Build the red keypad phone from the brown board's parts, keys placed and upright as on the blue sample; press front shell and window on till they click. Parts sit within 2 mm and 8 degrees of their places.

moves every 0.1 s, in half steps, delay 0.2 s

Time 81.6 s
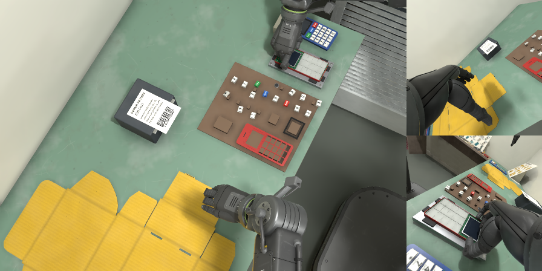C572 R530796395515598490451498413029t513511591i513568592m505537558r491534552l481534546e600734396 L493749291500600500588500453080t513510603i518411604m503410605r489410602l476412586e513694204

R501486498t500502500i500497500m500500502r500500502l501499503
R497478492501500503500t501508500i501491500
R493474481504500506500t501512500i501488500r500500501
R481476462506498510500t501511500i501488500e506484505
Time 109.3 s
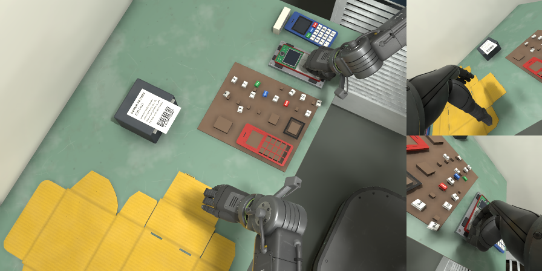C572 R546795381512599503416509553000t514529590i515548592m506536558r492534552l482534546e626731403 L493749291500600500588500453080t513510603i518411604m503410605r489410602l476412586e513694204

R497500496
Rt501503500i501497498m500501499r500501499
hold
hold
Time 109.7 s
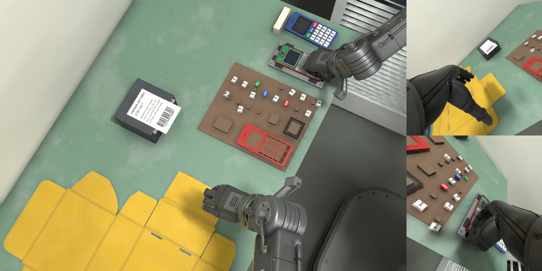C572 R546796381512599503416509553000t514529590i515548592m506536558r492534552l482534546e625731403 L493749291500600500588500453080t513510603i518411604m503410605r489410602l476412586e513694204

Rt500501499i500498499
Rt500500499i499500500m500499501r500499501
Rt500499499i500501500
Rt500498500i500502500
